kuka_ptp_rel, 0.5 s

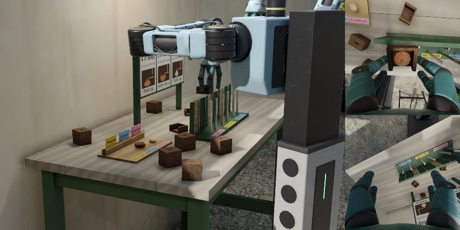R joints -1 130 24 112 -45 92 122, 370 -298 370, 0 0 -100, 0 100 0, 112, tips 19 -66 131, 19 66 131, -19 66 131, -19 -66 131. L joints 88 21 -83 118 -88 97 34, 329 2 189, 0 0 -100, 45 -89 0, 52, tips 18 33 131, 19 -34 131, -19 -43 131, -19 42 131. Torso joints 710. Base. Camera -871 1238 498, 73 -64 -24, -66 -75 0

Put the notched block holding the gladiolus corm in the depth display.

R: PTP_REL {A1 0.00, A2 -0.07, A3 -0.06, A4 -0.04, A5 -0.06, A6 0.01, A7 -0.07}
L: PTP_REL {A1 -1.19, A2 -1.27, A3 -1.78, A4 -0.94, A5 -2.33, A6 -1.58, A7 -1.10}
L: GRIP(36.7)
